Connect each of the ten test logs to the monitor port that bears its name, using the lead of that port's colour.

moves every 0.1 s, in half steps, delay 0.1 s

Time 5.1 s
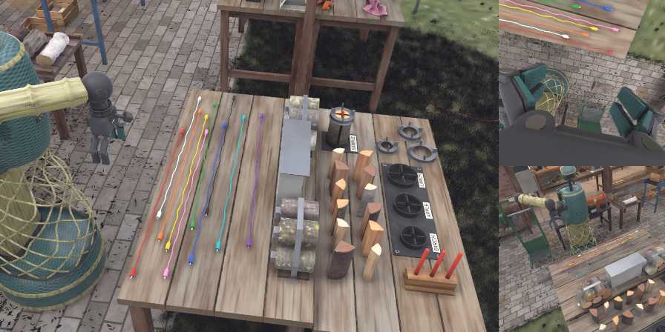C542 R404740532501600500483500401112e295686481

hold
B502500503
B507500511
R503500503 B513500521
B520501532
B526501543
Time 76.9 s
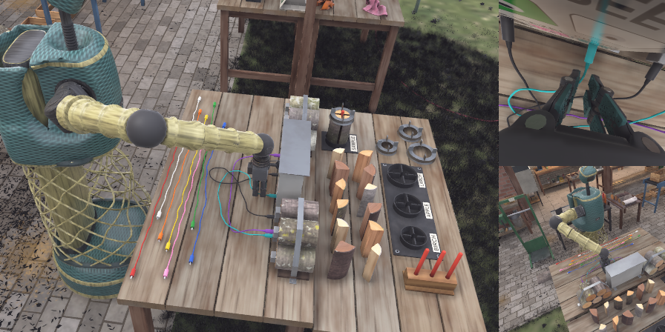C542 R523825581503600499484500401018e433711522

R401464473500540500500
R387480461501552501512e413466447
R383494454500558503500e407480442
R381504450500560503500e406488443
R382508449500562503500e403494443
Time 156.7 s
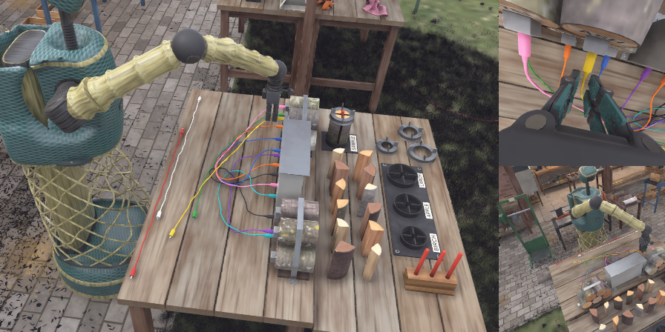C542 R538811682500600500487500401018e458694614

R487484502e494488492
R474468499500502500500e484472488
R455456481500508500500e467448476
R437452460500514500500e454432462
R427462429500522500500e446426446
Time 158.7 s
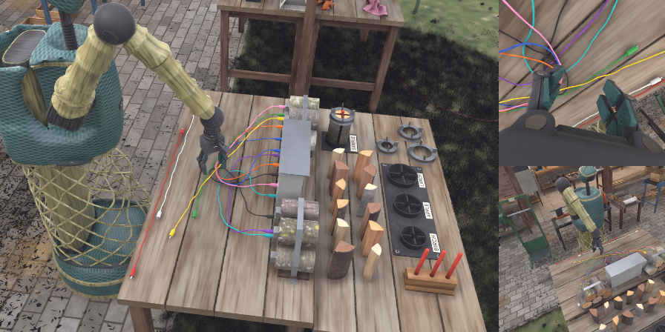C542 R476810587501600501410501456070e410654566

R434518390499534501500e461494460
R434518388499534501500e462496458
R433520386499534501500e464498460
R434520388497534500500e465500461
R436520389496534502500e467504462
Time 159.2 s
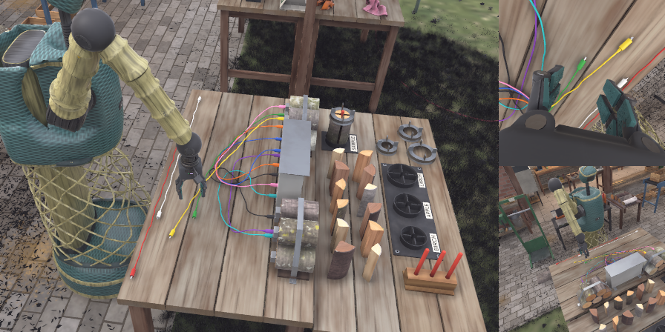C542 R458815556501600501401501486070e399653553

R437520390497532503500
R443522401499526501500
R454522419497518500500
R469520445497510500500
R484518470
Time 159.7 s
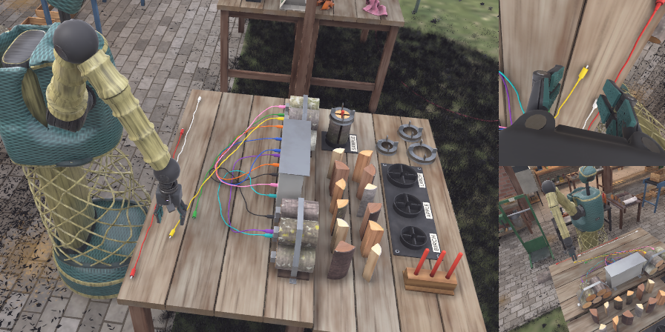C542 R445821533501600501400501507070e392656542

R494512486
hold
hold
hold
hold
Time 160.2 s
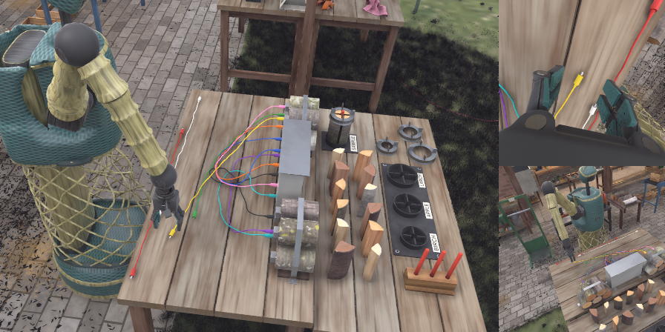C542 R444822531500600500400500507070e393657542

R505506518500506500460
R512514540500514500500
R519528560499522501500
R522538568499526501500e581516548
R516542549500520500500e568522529
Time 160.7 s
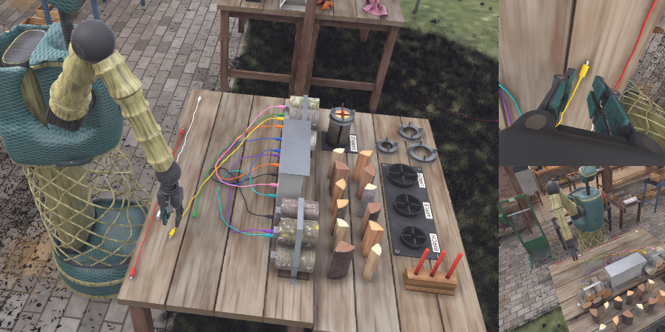C542 R448828542500600499402500522030e406659551

R505538521501512499500e546522509
R499522504501506499500e521516497
hold
hold
hold
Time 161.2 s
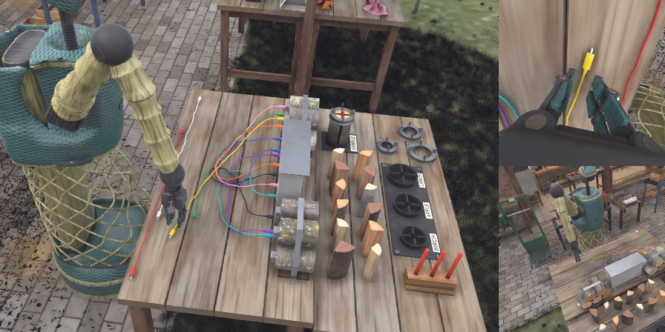C542 R449833545500600500404500528030e413662553

hold
R501514501500500500490
R500528503
R500530503
R501524501
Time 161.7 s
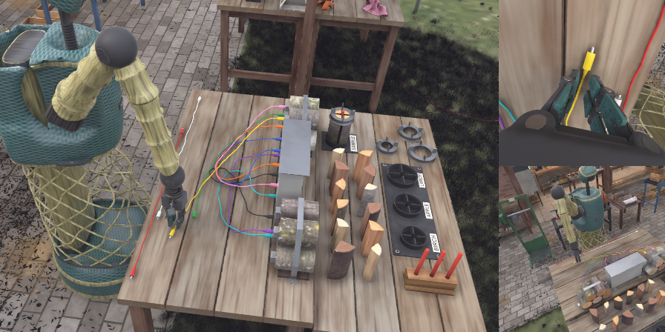C542 R449838545500600500404500528020e417665552

R499518501
R499512501
R500506500
R500502500
R500502500500500500480
